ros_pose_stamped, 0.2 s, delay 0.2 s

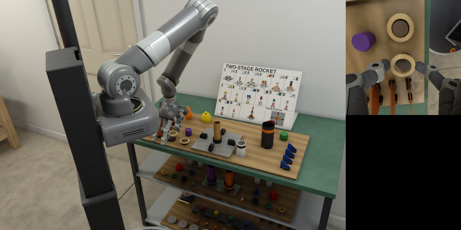R 312 286 61, -2 -1 -100, -86 -51 2, 46, tips 0 -37 176, 30 113 167, 0 32 178, -30 112 167. Base. Camera -65 -970 912, 26 83 -50, 94 -34 -9
pose: {position: {x: 0.3115, y: 0.2856, z: 0.0606}, orientation: {x: 0.870, y: -0.493, z: -0.005, w: 0.007}}
gripper: {position: 0.0460}
thumb: {thumb_x: 0.0000, thumb_y: -0.0371, thumb_z: 0.1758}
index: {index_x: 0.0303, index_y: 0.1126, index_z: 0.1666}
middle: {middle_x: 0.0000, middle_y: 0.0322, middle_z: 0.1777}
ring: {ring_x: -0.0303, ring_y: 0.1121, ring_z: 0.1667}
base: {forward: 0.0000, left: 0.0000, turn_left: 0.000}

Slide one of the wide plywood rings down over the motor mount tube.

pose: {position: {x: 0.3804, y: 0.2384, z: 0.1172}, orientation: {x: 0.794, y: -0.608, z: -0.008, w: 0.009}}
gripper: {position: 0.0314}
thumb: {thumb_x: 0.0000, thumb_y: -0.0289, thumb_z: 0.1746}
index: {index_x: 0.0303, index_y: 0.0991, index_z: 0.1751}
middle: {middle_x: 0.0000, middle_y: 0.0212, middle_z: 0.1752}
ring: {ring_x: -0.0303, ring_y: 0.0994, ring_z: 0.1744}
